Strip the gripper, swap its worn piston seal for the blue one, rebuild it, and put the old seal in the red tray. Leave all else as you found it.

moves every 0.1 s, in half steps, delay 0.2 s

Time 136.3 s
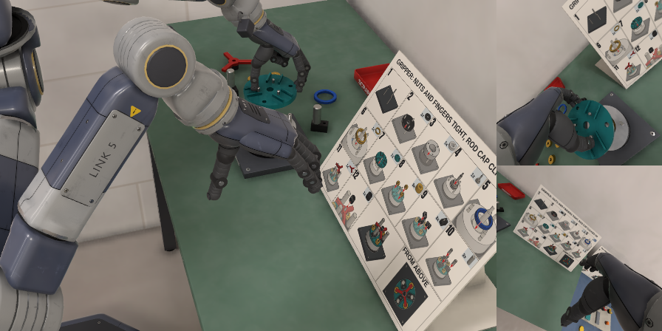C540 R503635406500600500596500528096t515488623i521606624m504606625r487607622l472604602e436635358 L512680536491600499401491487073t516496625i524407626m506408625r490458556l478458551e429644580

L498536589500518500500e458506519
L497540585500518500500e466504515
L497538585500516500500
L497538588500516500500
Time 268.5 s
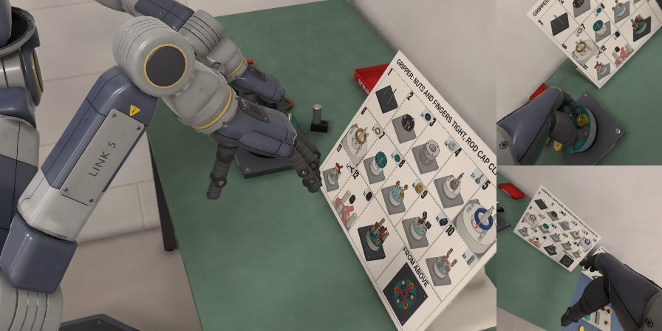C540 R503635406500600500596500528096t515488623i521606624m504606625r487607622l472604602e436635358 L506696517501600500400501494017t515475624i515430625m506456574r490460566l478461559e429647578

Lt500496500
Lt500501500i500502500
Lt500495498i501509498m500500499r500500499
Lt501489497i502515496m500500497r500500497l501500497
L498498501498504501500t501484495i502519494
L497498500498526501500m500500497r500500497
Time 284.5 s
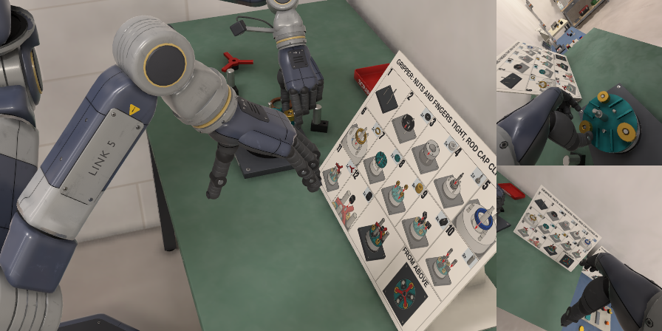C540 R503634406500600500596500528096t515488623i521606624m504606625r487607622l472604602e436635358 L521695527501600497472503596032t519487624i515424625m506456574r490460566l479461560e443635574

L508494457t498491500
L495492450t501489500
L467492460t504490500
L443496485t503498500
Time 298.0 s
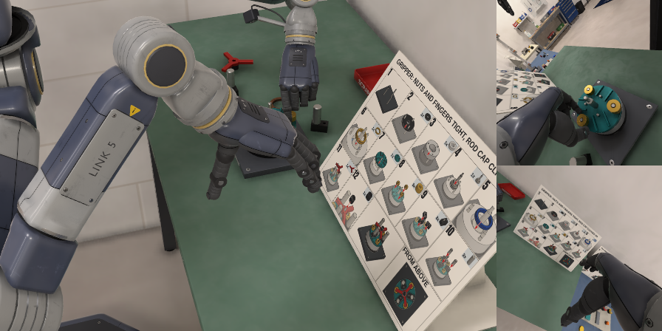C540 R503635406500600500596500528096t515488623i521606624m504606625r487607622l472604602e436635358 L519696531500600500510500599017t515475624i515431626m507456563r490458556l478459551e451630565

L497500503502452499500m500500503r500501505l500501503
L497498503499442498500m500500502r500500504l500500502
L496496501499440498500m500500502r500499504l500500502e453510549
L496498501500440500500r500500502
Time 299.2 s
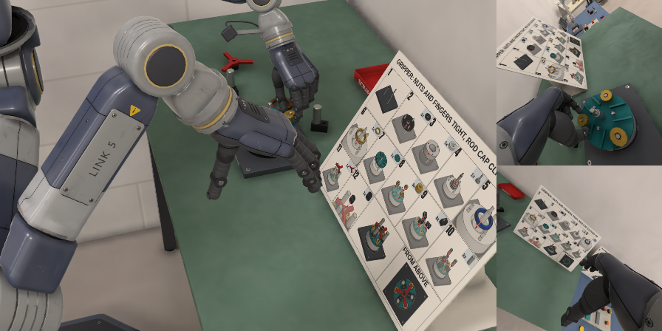C540 R503635406500600500596500528096t515488623i521606624m504606625r487607622l472604602e436635358 L519696531500600500445500584015t515474624i515432625m506457574r490460566l479461560e435634581

Li500498500
Lt500501500i499500500
Lt501494498i501507498m500499499r500500499l500500499
Lt501488496i502513496m501500497r500500497l500500497
L498498501500504500500t501484495i502517495
L497498503500524500500m500500497r500500497
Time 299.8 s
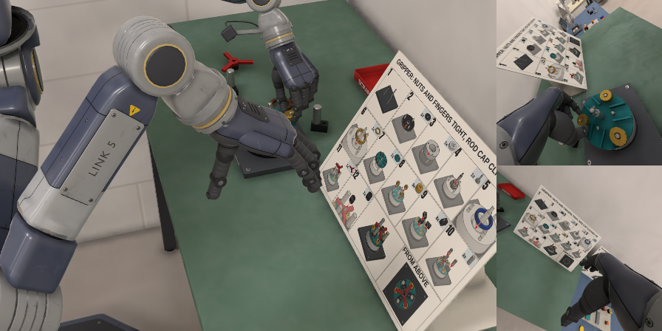C540 R503635406500600500596500528096t515488623i521606624m504606625r487607622l472604602e436635358 L519696531500600500446500584010t515471624i515434625m506457573r490460566l479461560e435634581

L496498501500548500500t501486496m500500497r500500497l501499498e536494471
L497500500500558500500m500500497l501499498
L498500501500560500500m500500497r500500497l501499498
L498498501500560500500m500500497r500500497l500500498
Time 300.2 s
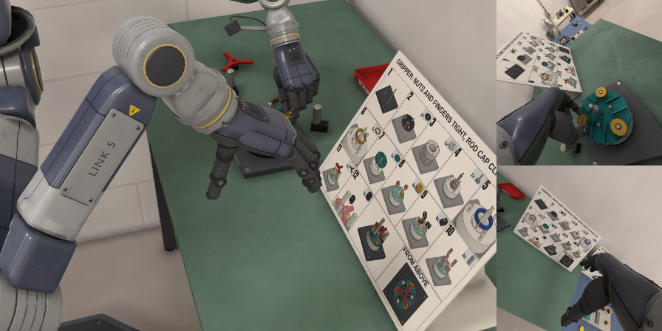C540 R503634406500600500596500528096t515488623i521606624m504606625r487607622l472604602e436635358 L519696531500600500462500592009t516469623i515435625m506456570r490460562l479460557e439634578

L496498501500556500500
L496498501500534500500m500500497r500499497l500500498
L497498500500512500500
L496498501t500486496m500499497l500499498
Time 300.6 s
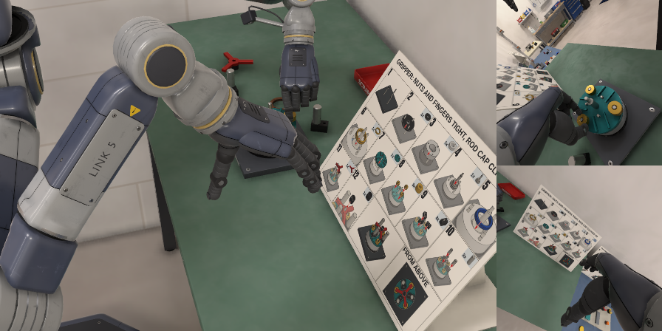C540 R503635406500600500596500528096t515488623i521606624m504606625r487607622l472604602e436635358 L519696531500600500508500600009t516470624i515435625m507457566r490460559l479460554e450631566

hold
Lr499499499
hold
Lt500493498i501508498r500499500
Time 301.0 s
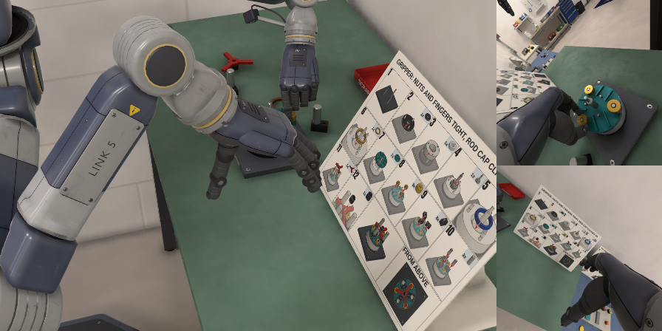C540 R503634406500600500596500528096t515488623i521606624m504606625r487607622l472604602e436635358 L519695531500600500510500599009t515470624i515435625m507456563r490459557l478459552e451631565

Lt500499500i500499500r501501500
Lt500501500i500498500
Lt500503500i500497500
Li500498500
hold
Lt500502500m500501503r499500503l500501502
Lt500502500i500499500m500501507r499501504l500501503
L497500503500486500500t500502500m500501509r499500507
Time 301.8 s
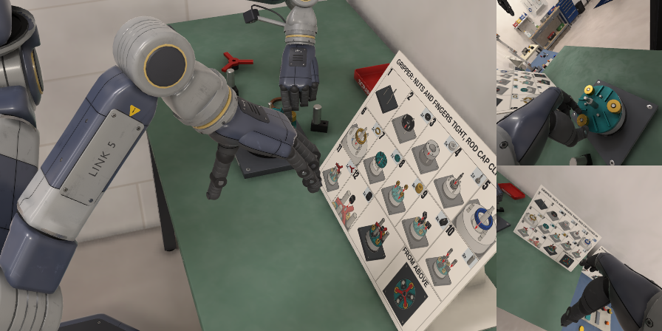C540 R503635406500600500596500528096t515488623i521606624m504606625r487607622l472604602e436635358 L519695531500600500510500599015t515473624i515432625m507456563r491460557l478459552e451631565

L497500503500462500500i500499500m500500503l501502503e467508542
L497498503502446499500m500500502l501502503
L496498501500442500500t500501500m500500502r500500502l501502503
L497498500499440498500r500500502l500500502
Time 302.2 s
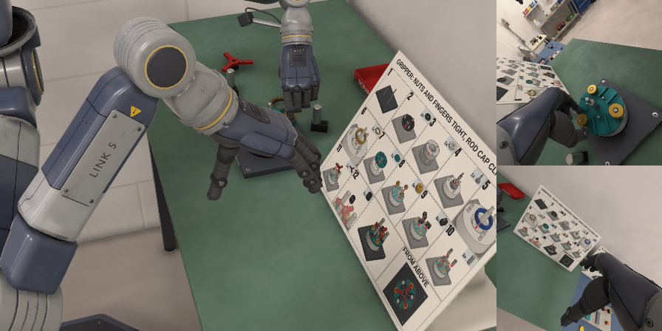C540 R503635406500600500596500528096t515488623i521606624m504606625r487607622l472604602e436635358 L519696531500600500497500600016t515475624i515431625m507457571r490460563l478460555e448632569

L497498500499440498500e459500541
L497498500499454498500t500501501m499500502l500500501
L497498500500478500500m499499502l500500501
Ll501500501
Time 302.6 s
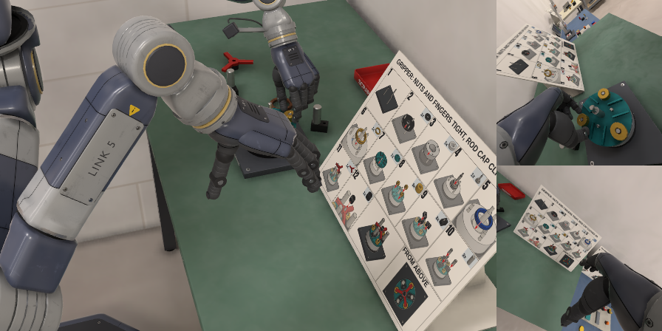C540 R503634406500600500596500528096t515488623i521606624m504606625r487607622l472604602e436635358 L519696531500600500454500589017t515476624i515430625m507457572r490460566l479462558e437634579

hold
Lt501495500i500504500
hold
Lt501495500i500504500
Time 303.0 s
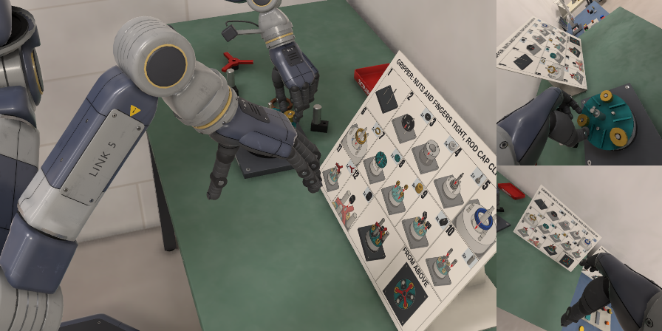C540 R503635406500600500596500528096t515488623i521606624m504606625r487607622l472604602e436635358 L519695531500600500445500584017t514475624i515430625m506456574r490460566l479462559e436633581

Lt500495500i500504500
Lt500501500i499500500
Lt500494498i500506498m500500499r500500499l500499500
Lt501488496i502512496m500500497r500500497l500499498
Lt502483495i503516495l501500497
L498498501499514498500m500500497r500500497l501500497
L498498501500538500500m500500497r500500497l501500498
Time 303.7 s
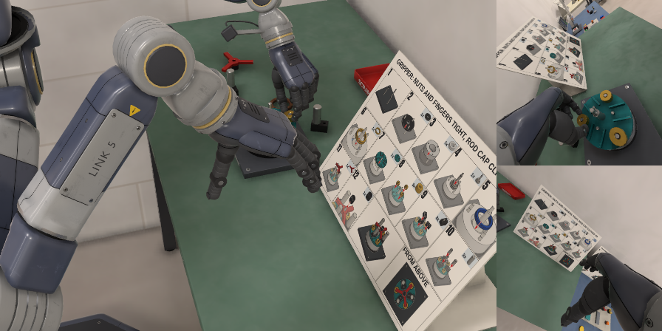C540 R503635406500600500596500528096t515488623i521606624m504606625r487607622l472604602e436635358 L519696531500600500445500584010t515470624i515435625m506456573r490460565l479461559e436633581

L497500500500554500500t501485495m500500497l500500498
L497500500500558500500i501516495m500500497r500500497l500500498
L497498500500560500500m500500497l500500498
L497498500500560500500m500500497r500499497l500499498
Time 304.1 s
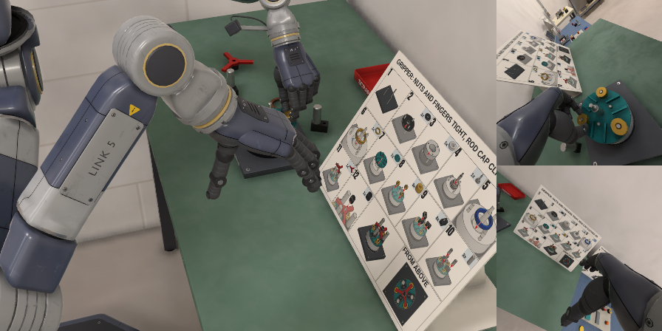C540 R503634406500600500596500528096t515488623i521606624m504606625r487607622l472604602e436635358 L519696531500600500467500594009t516469624i516435625m506456569r490460561l479461555e440634577

L497498500500546500500
L496498501500522500500t499485495m500500497r500499498l500499498
L496498501
hold
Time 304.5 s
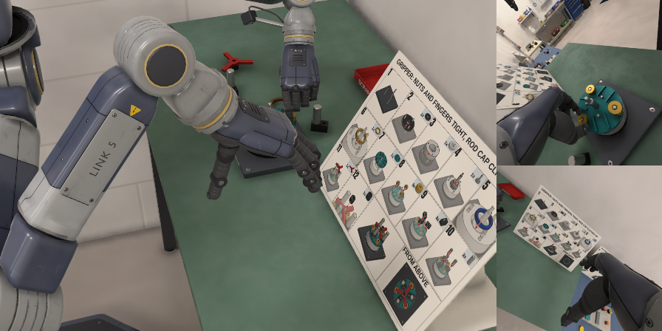C540 R503635406500600500596500528096t515488623i521606624m504606625r487607622l472604602e436635358 L519696531500600500508500600009t517469624i515435625m506456566r490459558l479460553e450631565

Lt498485495m500499499r500499499l500499499
Lt499493498i502508498
Lt501500500i500501500m500500501r500500501l500500501
Lt500502500i500499500m500501501r500501501l500501501
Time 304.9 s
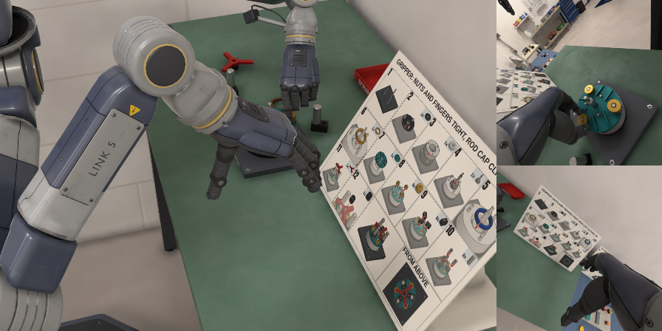C540 R503635406500600500596500528096t515488623i521606624m504606625r487607622l472604602e436635358 L519696531500600500510500600009t517469624i515435625m506456563r490459557l478459552e451631565

Lt500502500i500497500
Lt500502500
Li500498500
Lt500503500i499500500m500500501r500500501
Lt499503500i500499500m500500505r500500503l500500502
Lt498503500m500500506r500501504l501501505
hold
Ll500500503
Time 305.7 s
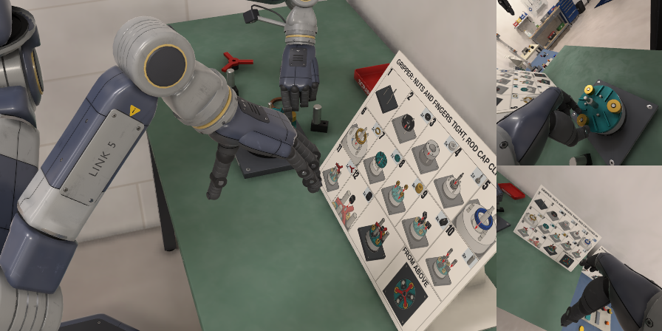C540 R503635406500600500596500528096t515488623i521606624m504606625r487607622l472604602e436635358 L519696531500600500510500600015t517474624i515431625m506456565r490460559l478460553e451631565

Lm500500502r500500502l500500502
Lm500500502r500500502l500500502
L497500500500488500500m500500502r500500502e490498513
L497500500500464500500m500500502r500500502
L497498503500446500500m500500503r500499502l501500501
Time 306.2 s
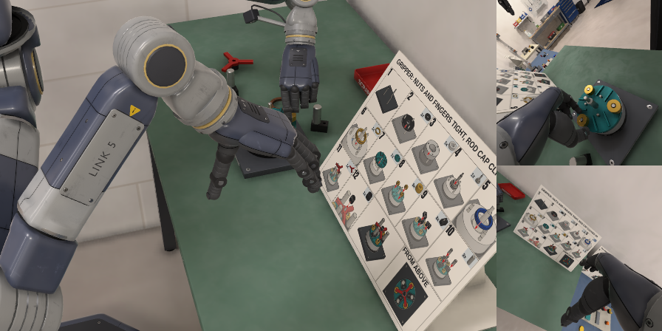C540 R503635406500600500596500528096t515488623i521606624m504606625r487607622l472604602e436635358 L519696531500600500510500600017t516476624i515430625m506457571r490460563l478461558e451631565

L495498504499440498500
L496498501499440498500e451508548
L497498500500440500500
L497496500500454500500
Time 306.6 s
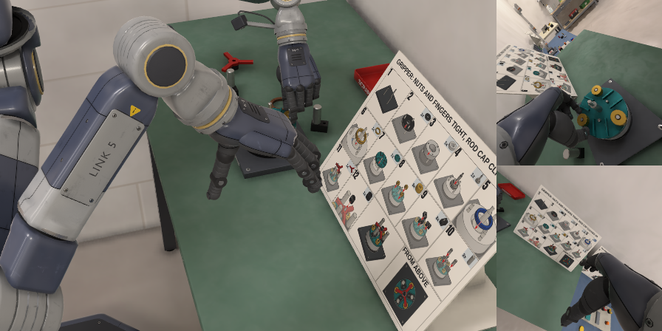C540 R503635406500600500596500528096t515488623i521606624m504606625r487607622l472604602e436635358 L519696531500600500475500597017t516476624i515430625m506457574r491460565l479461559e442634575

L497498500499478498500
hold
hold
Lt500496500i499503500
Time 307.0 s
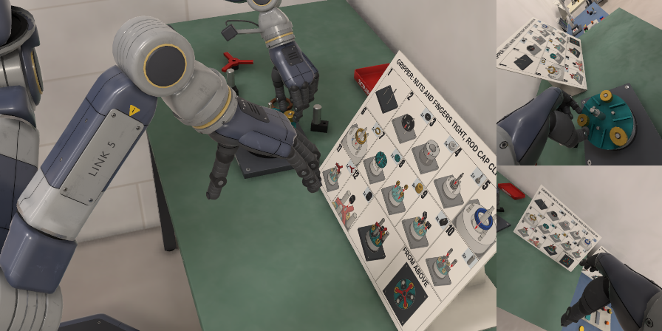C540 R503635406500600500596500528096t515488623i521606624m504606625r487607622l472604602e436635358 L519695531500600500445500584017t515475624i515430625m506457574r491460566l479461560e435634581

hold
Li500504500
Lt500497500i500504500
Lt500497500i500504500
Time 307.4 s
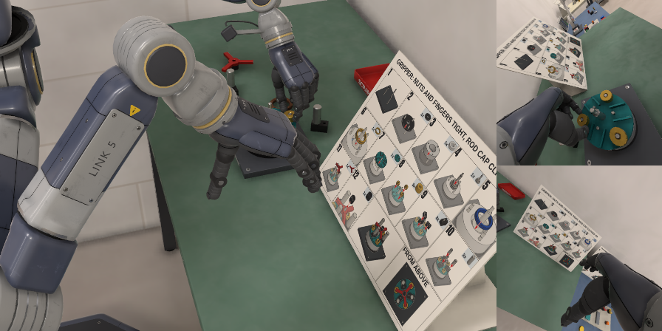C540 R503635406500600500596500528096t515488623i521606624m504606625r487607622l472604602e436635358 L519696531500600500445500584012t515472624i515433625m506457574r491460566l479461560e435634581

Li500499500
Li501504499
Lt501492498i502510498m500500497r499500498l500500498
Lt501486495i502517495r499500497
Lt501485495i502517495m500500497l500500497
Lt501484495i502517494m500500497r500500497
Li503517495m500500497r500500497l501500498
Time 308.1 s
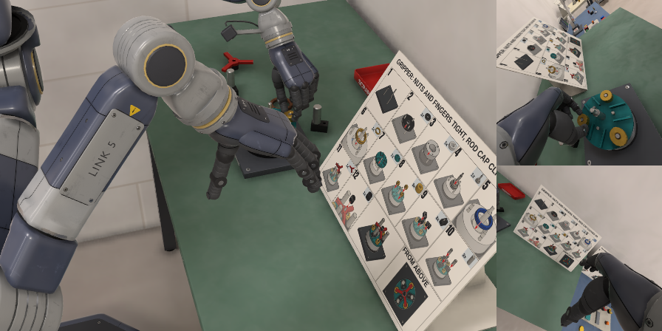C540 R503635406500600500596500528096t515488623i521606624m504606625r487607622l472604602e436635358 L519696531500600500445501584010t515470624i515435625m506457573r490460565l479461559e435634581

Lm500500497l501499498
Lm500500497r500500497l501499498
hold
Lm500500497r500499497l500500498
hold
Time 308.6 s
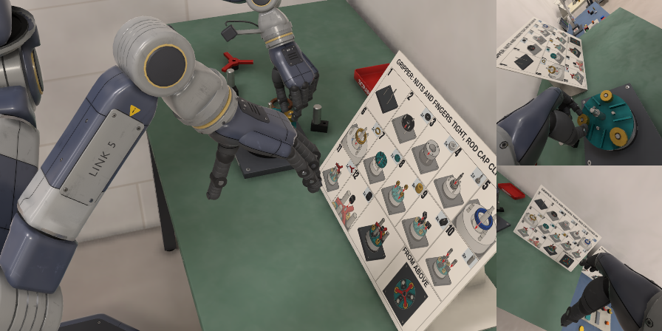C540 R503635406500600500596500528096t515488623i521606624m504606625r487607622l472604602e436635358 L519695531500600500445500584009t515470624i515435625m507456567r490460560l479460555e435634581

L496502501m500500497r500499498l500500498
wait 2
L497500503501526502500m500499499r500499499l500499499
L497500503501550502500
L497502500500560500500
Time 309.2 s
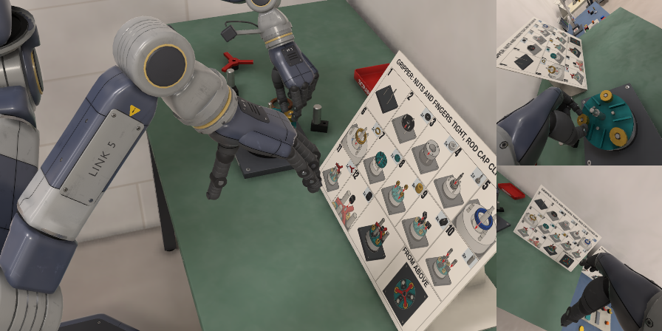C540 R503635406500600500596500528096t515488623i521606624m504606625r487607622l472604602e436635358 L519696531500600500445501584009t515469624i515435625m507456564r490459557l479460552e435634581

L497502500500560500500r499499499l500499499e550488451
L496500501500560500500
L496500501500558500500
L494500499500538500500
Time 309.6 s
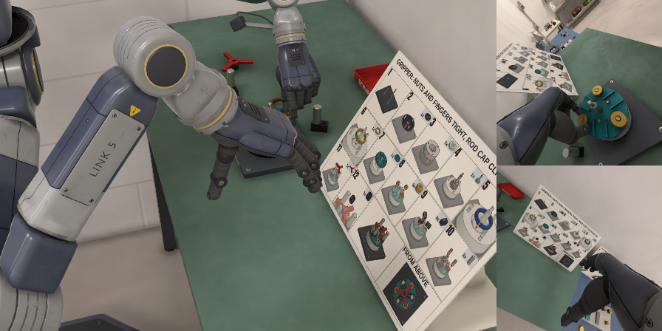C540 R503635406500600500596500528096t515488623i521606624m504606625r487607622l472604602e436635358 L519696531500600500483500598009t517469624i515435625m507455563r490458556l478458551e444633573

Lt497486495
hold
Lt495485495i503518494
Lt496489497i502514496
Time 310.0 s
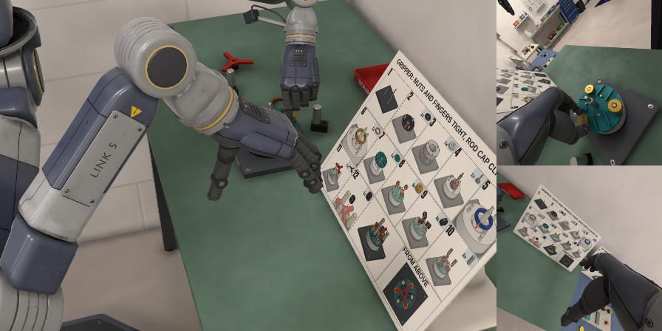C540 R503635406500600500596500528096t515488623i521606624m504606625r487607622l472604602e436635358 L519695531500600500510500600009t519469624i515435625m507455563r489457556l478458551e451631565

L498500501t500496499i500504499
Lt502501500i500499500
Lt502502500i500497500
Lt501503500i500497500
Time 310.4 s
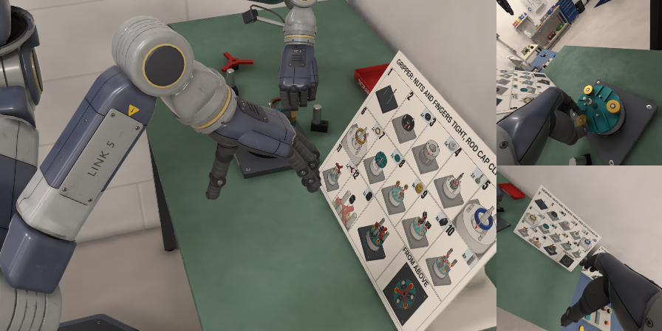C540 R503634406500600500596500528096t515488623i521606624m504606625r487607622l472604602e436635358 L519696531500600500510500599009t517470624i515435625m507455563r489457556l478458551e451631565

Lt500503500i500497500
hold
Lt499502500m500501504r500500503l501502503
Lt498502500m500501506r500501505l501501504
Lm500500506r500501505l501501504
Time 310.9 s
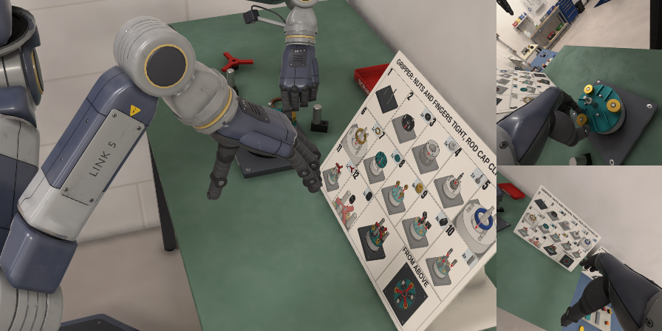C540 R503635406500600500596500528096t515488623i521606624m504606625r487607622l472604602e436635358 L519696531500600500510500599015t519473624i515431626m507455563r490457556l477458551e451631565

Lt498502501m500500505r500501505l501501504
Lm499500504r500501504l501501504
Lt499501500m499500504r500501504
Lt499500500r500500502
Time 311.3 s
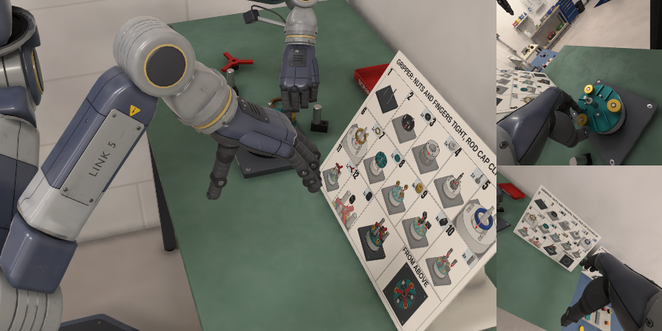C540 R503635406500600500596500528096t515488623i521606624m504606625r487607622l472604602e436635358 L519696531500600500510500599017t517475624i515430626m507456569r490459561l478460555e451631565

Lm500500502r500500502l501501501
Lr500500501
Lm500500501
L496486501l500500501
L496470501t500502500i500498500
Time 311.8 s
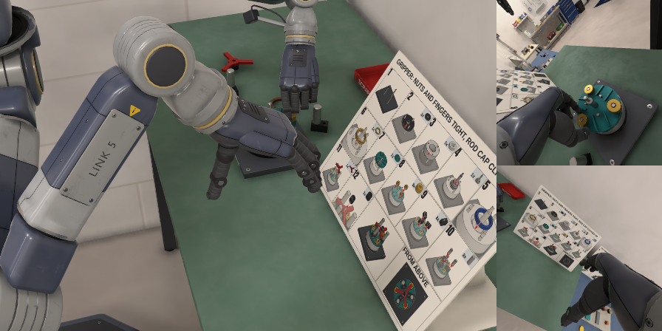C540 R503635406500600500596500528096t515488623i521606624m504606625r487607622l472604602e436635358 L519696531500600500510500599018t515476624i515431625m506457573r490459566l479461559e451631565

L493466516500490500500t500511500i500489500e489484527
L487474534500480500500t500519500i500481500
L481488552500472500500t500519500i500482500
L479500559499464498500
